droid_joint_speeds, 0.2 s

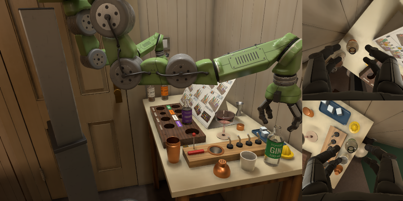R joints 39 8 68 29 49 -122 88, 517 -505 184, 17 2 -99, 12 -99 0, 60, tips 19 -38 146, 18 38 147, -18 38 146, -18 -37 147. L joints 14 7 68 31 139 118 -127, 606 326 185, 17 5 -98, 30 -96 0, 59, tips 18 38 147, 18 -38 147, -18 -38 147, -18 38 147. Torso joints 822. Base. Camera -155 -800 529, 46 81 -36, 85 -52 -7

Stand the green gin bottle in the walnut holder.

[-0.03, 0.01, -0.02, 0.00, -0.02, 0.02, 0.01, 0.53, 0.000, 0.000, 0.000, 0.000, 0.000, 0.000, 0.000, 0.000, 0.000, 0.000, 0.000, 0.000, 0.00, 0.01, 0.00, 0.00, 0.00, 0.00, 0.00, 0.53, 0.000, 0.000, 0.000, 0.000, 0.000, 0.000, 0.000, 0.000, 0.000, 0.000, 0.000, 0.000, 0.000, 0.000, 0.000, 0.00]
